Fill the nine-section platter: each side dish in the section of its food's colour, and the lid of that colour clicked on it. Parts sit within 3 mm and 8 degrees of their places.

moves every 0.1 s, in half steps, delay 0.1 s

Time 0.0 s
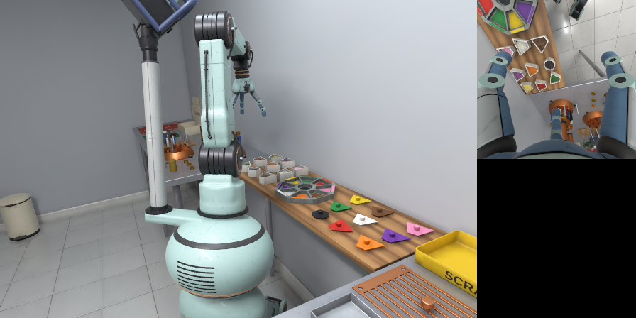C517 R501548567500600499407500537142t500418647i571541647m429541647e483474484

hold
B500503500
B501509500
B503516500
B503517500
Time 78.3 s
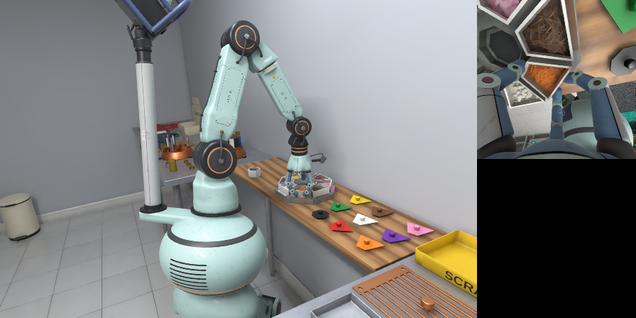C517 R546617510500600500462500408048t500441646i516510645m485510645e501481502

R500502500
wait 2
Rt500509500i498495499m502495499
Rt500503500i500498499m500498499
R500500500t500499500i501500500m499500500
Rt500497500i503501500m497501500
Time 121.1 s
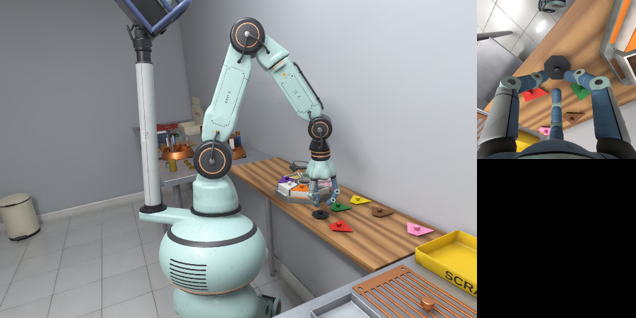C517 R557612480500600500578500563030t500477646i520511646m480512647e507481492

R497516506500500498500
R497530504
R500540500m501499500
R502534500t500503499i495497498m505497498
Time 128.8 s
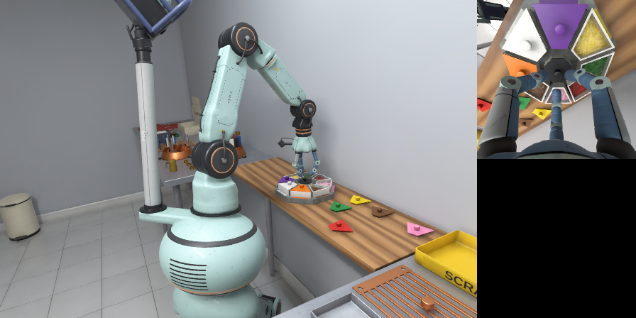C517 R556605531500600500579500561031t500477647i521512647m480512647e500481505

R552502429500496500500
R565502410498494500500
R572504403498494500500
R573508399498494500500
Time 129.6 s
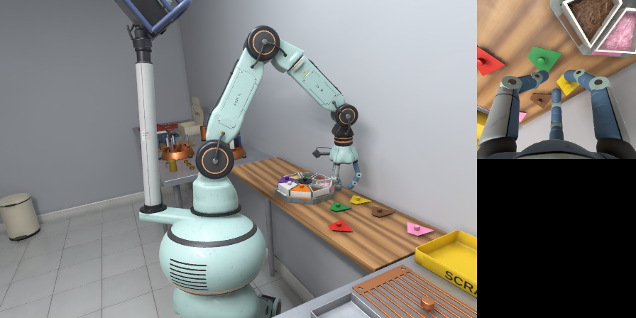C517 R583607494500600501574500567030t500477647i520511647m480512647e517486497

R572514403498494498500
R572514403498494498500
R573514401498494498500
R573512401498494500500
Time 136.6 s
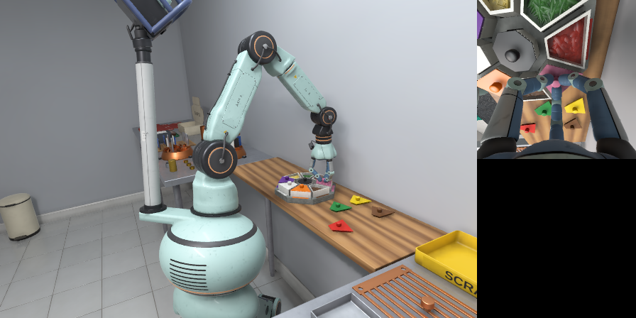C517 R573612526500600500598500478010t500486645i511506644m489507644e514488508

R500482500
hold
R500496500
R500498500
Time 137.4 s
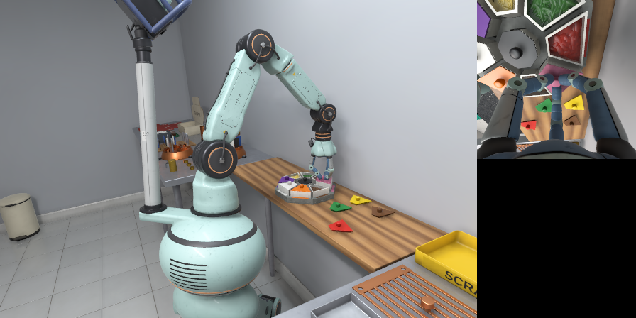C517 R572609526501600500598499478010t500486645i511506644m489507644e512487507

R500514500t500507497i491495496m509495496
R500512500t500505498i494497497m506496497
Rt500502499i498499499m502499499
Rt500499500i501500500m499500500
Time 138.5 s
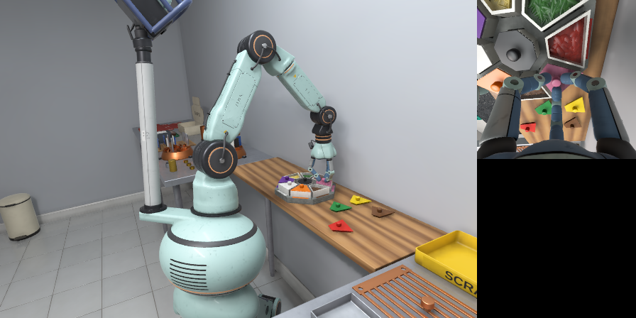C517 R572611526501600500598499478019t500481645i514508645m486509645e514488508

R500464498t500497501i504502501m496502501
R501474494i504502501
R502488486500494500500t500498501i503502501m497502501
R504498458500484500500i502501501m498501501
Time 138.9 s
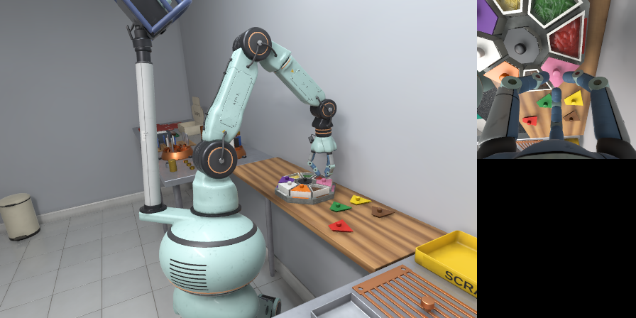C517 R572605525501600500598499479026t500478646i518510646m482511646e510485506

R506502426498472500500
R506506400498464502500
R507512390498460502500
R509524394500460500500
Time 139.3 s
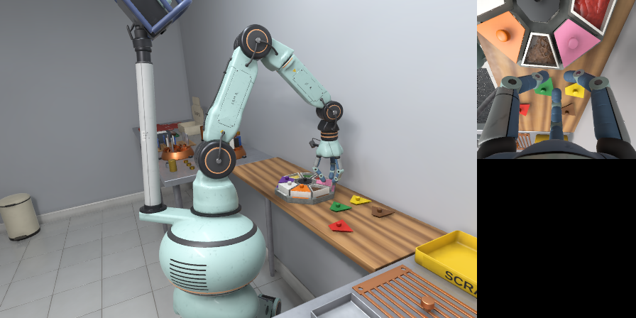C517 R574606505500600500600500505029t500477646i519511646m481511646e511484500

R508534402498464500500
R504530432498476500500
R501520464498486500500
R500510488i501500500
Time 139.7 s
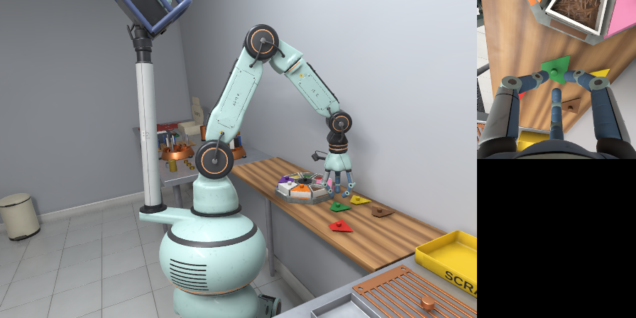C517 R575612491500600501597500523029t500477646i519511646m481511646e516485496

R501504496
hold
hold
R502506502
R502516502500498500500
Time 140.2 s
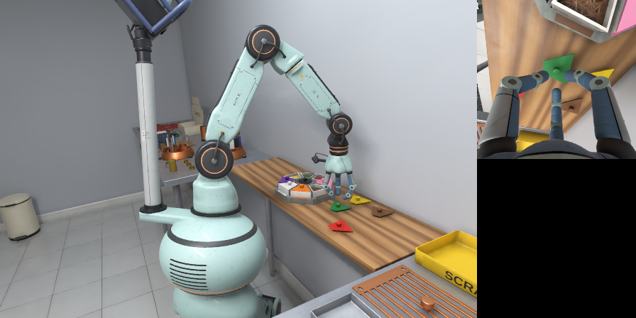C517 R575613490500600500597500525029t500477646i520511646m481511646e517486495

R502530502
R500540500i499500500
R500534500t500504499i495497498m505497498
R500522500t500501500i499500500m500499500
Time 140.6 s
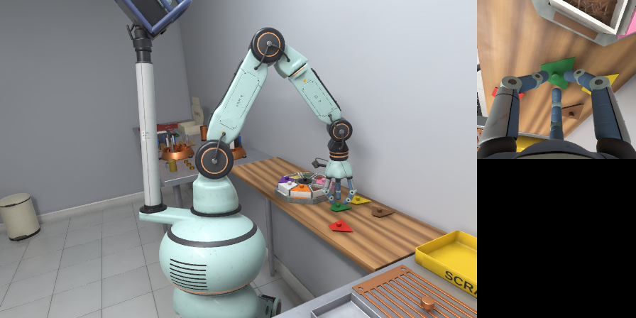C517 R575618490500600500597500525029t500477646i520511646m481511646e521488496

R500510500t500505499i494497498m506496498
Rt500500501i501501501m499501501
R500502500t500503499i496498499m504498499
Rt500507497i491495496m509495496
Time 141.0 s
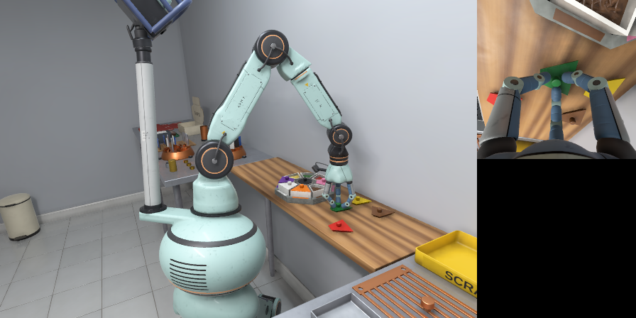C517 R575621490500600500597500525022t500481646i516509646m484509646e523490496

Rt500512495i485491492m515492492
Rm512493493
hold
Rm510494495
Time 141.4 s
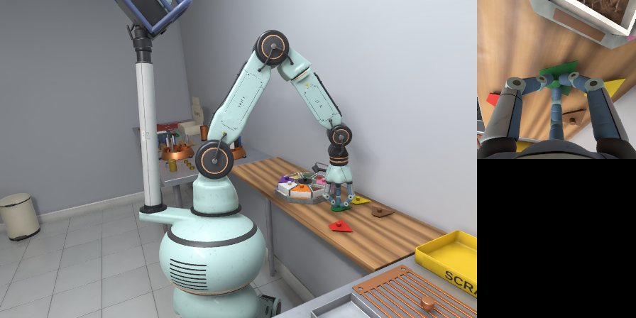C517 R575622490500600500597500525010t500486644i511506643m489506643e523490496

hold
hold
R500492500t500508496
R500480500
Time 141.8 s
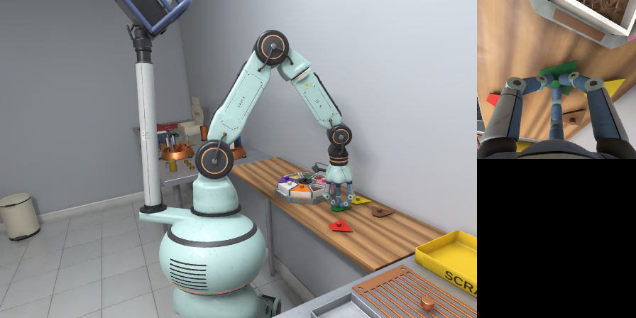C517 R575622490500600500597500525010t500486644i511506644m489506644e523490496

R500458502
R497440508500498500500
R491432533500492500500
R487440563500484502500
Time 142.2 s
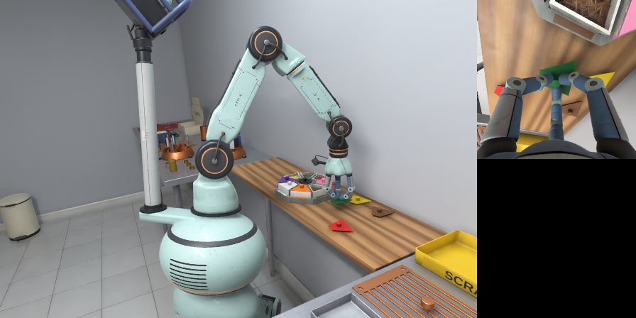C517 R575613491500600500597500526010t500486644i511506644m489506644e517486496

R481460594500476502500
R474482613500472500500
R471494623500470500500
R471498623502468500500
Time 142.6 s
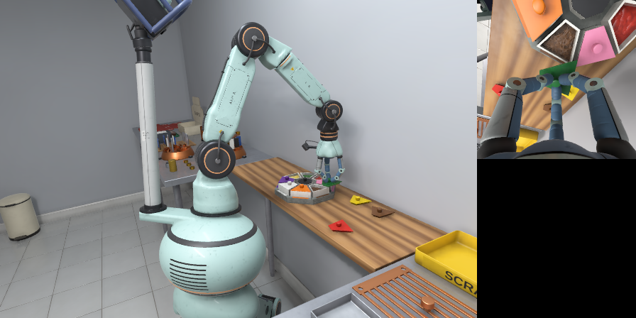C517 R571604509500600499591500541010t500486644i511506644m489506644e508483501

R473500623502468500500
R471502621502470502500
R474502613502472502500
R479504594502476500500
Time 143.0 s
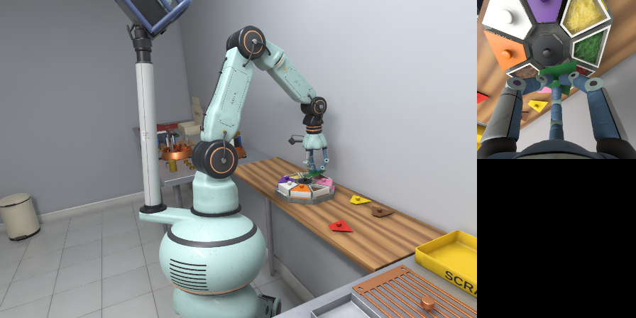C517 R564604536500600499579500561010t500486644i511506644m489506644e505484509

R488510559502486500500
R494516525502494500500
R499512508i490495495
R500504502
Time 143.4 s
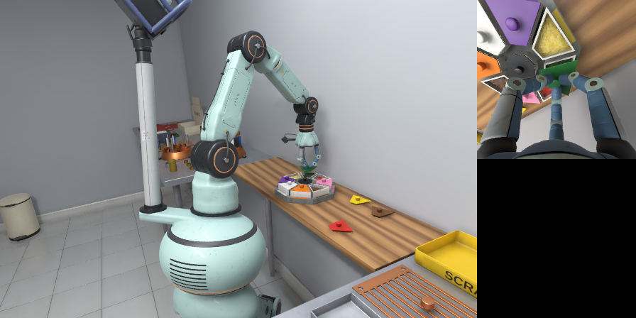C517 R561605550500600499571501570010t500486644i511506643m489506644e506487514

hold
hold
R500504498
R502508498
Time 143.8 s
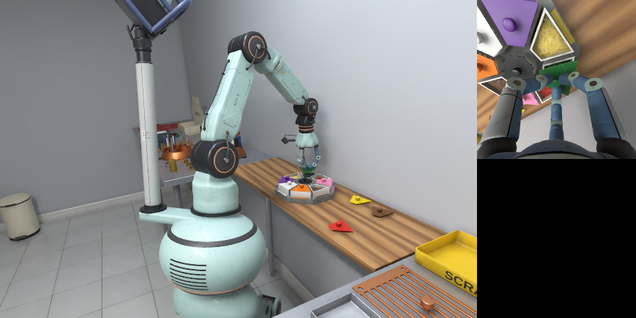C517 R561606550500600500571500570010t500486644i511506644m489506644e507487514

R502516500
R502522500
R500524500
R500524500
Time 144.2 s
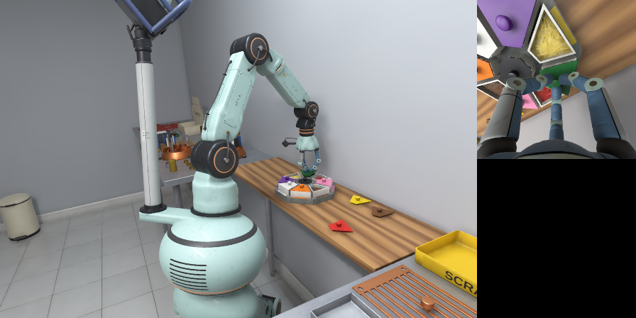C517 R562611550500600500571500570010t500486644i511506644m489506644e509489516

R500524500
R500524500
R500526500
R500528500
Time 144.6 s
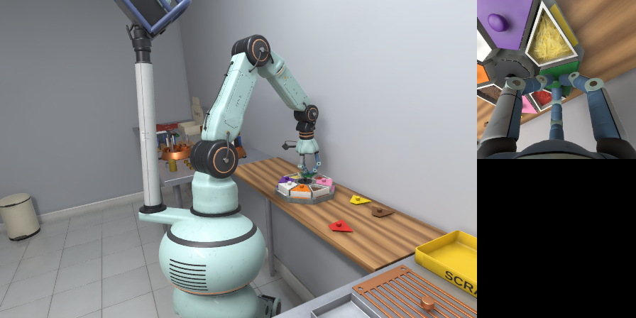C517 R562613550500600500571500570010t500487643i511507643m490507643e510490517

hold
R500524500
R500514500
R500500500
R500486500
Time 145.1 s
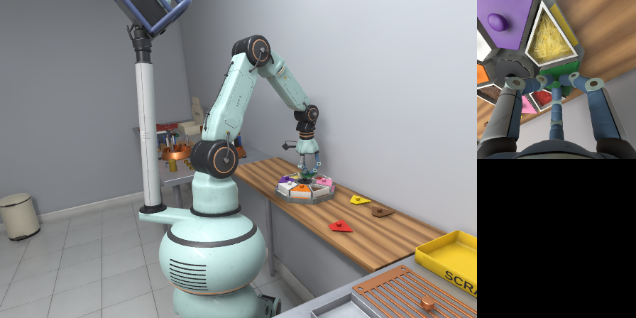C517 R562612550500600500571500570010t500486644i511507644m489507644e510489516

R498476500
R500480500
R500492500
hold
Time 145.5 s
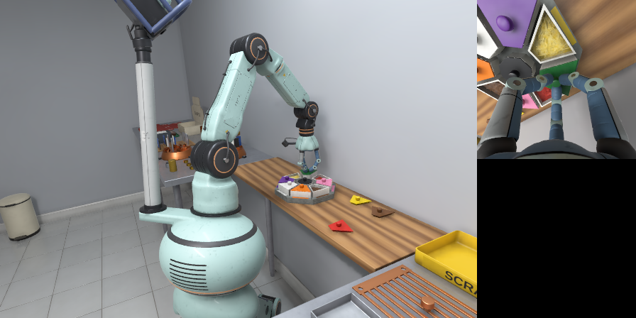C517 R562609550500600500571500570010t500486644i511507644m489506644e508488515

hold
R500504500
R500510500
R500514500
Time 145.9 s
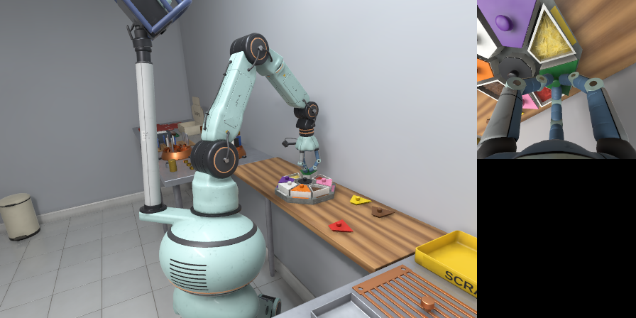C517 R562610550500600500571500570010t500486644i511507644m489506644e508488515

R500514500t500506497i492496496m508496496
Rt500502499i497498499m503498499
Rt500499500i501500500m499500500
R500490500t500497500i503502500m497501500
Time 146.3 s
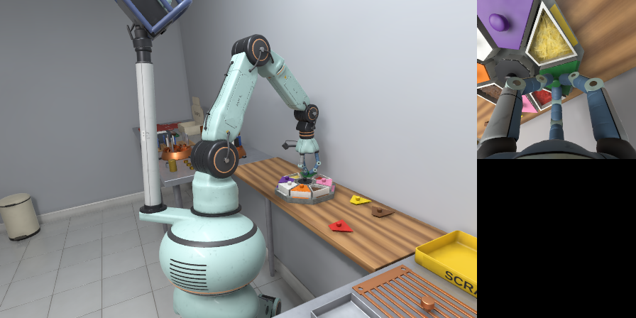C517 R562612550500600500571500570012t500485644i512507644m489507644e510489516

R500478500t500497500m497502500
R500468500
R500466498t500497501i503502501m497502501
R506478489t500497502i504502502m496502502
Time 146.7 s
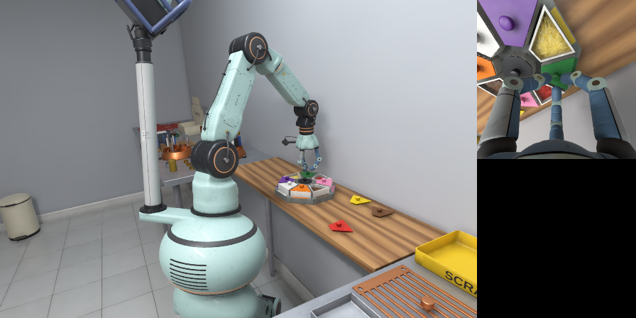C517 R562607550500600500571500570018t500482644i514508644m486508644e508488515

R516492474t500496502i504502502m495502502
R534500444500498500500i504502501m496502501
R550500416500496500500
R559500397500496500500t500499500
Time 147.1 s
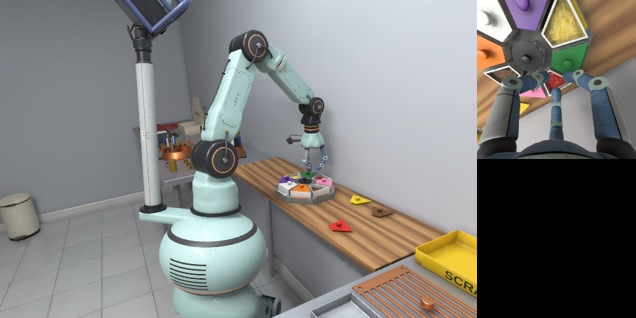C517 R568605538500600500570500571028t500478646i519511646m481511646e509486510

R562500392498496500500t500499500
R564502390498496500500
R566504390498496500500
R564510390498496498500
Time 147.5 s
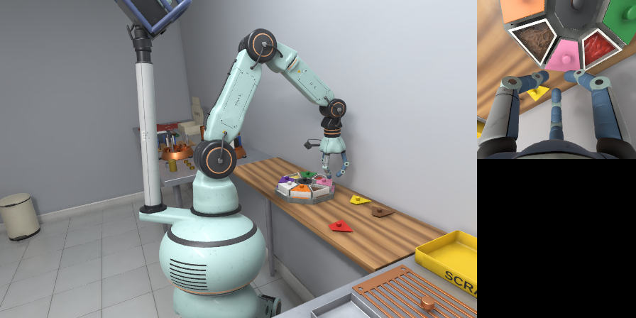C517 R582605515499600500568500573029t500477646i520511646m480511646e517488503

R564516390498494498500
R564522388
R562524392498496500500
R559524397498496500500
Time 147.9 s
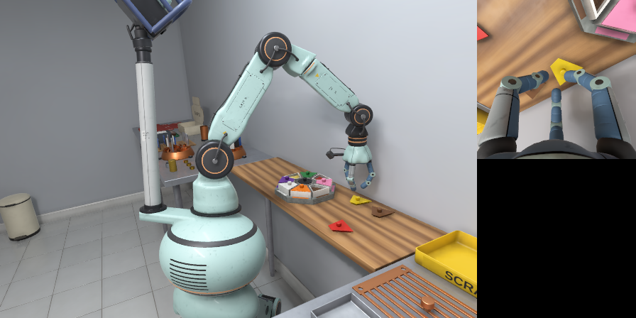C517 R594609494500600501566500575029t500477646i520511646m480511646e525491497

R556520407498496498500
R539514435
R521508465
R508504487
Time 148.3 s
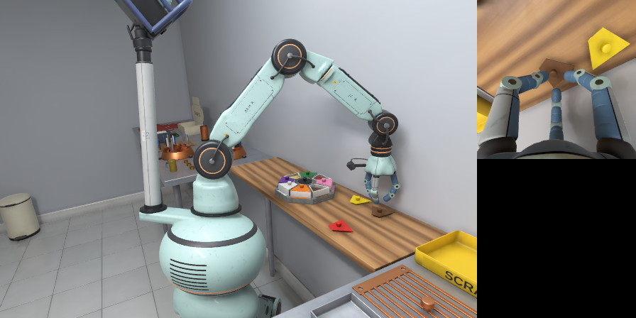C517 R604612476500600501564500577029t500477646i520511646m480511646e535498488

R503500496
hold
hold
R498508502500500502500
R497516504
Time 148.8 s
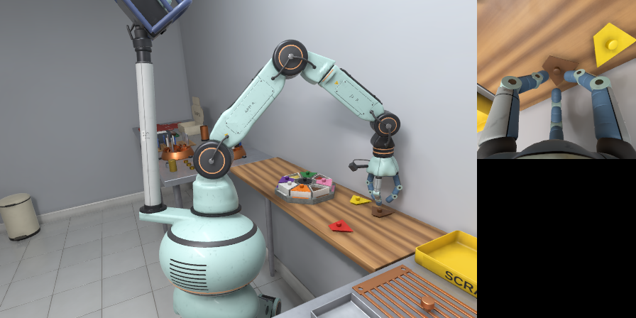C517 R605612475501600500564500577029t500477646i520511646m480511646e536498487

R499530504
R500540502
R500534500t500504499i496498499m504498499
R500520498t500502500i499499500m501499500
